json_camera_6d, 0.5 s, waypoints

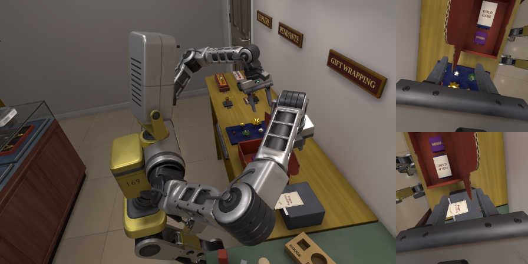R 280 53 705, 27 57 77, 95 -30 -12, 56. L 256 -103 917, 33 88 36, -95 30 11, 55. Base. Camera 728, -14 -79 -60
{"right": {"position": [0.280, 0.053, 0.705], "rotation": [-0.166, -0.765, 0.623, 0.947, -0.299, -0.115], "gripper": 0.056}, "left": {"position": [0.256, -0.103, 0.917], "rotation": [0.009, 0.374, -0.927, -0.946, 0.305, 0.114], "gripper": 0.055}, "base": [0.000, 0.000, 0.000]}

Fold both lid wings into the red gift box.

{"right": {"position": [0.310, 0.035, 0.723], "rotation": [-0.153, -0.766, 0.625, 0.948, -0.292, -0.125], "gripper": 0.056}, "left": {"position": [0.281, -0.118, 0.931], "rotation": [0.002, 0.377, -0.926, -0.946, 0.301, 0.121], "gripper": 0.055}, "base": [-0.028, 0.000, -0.038]}
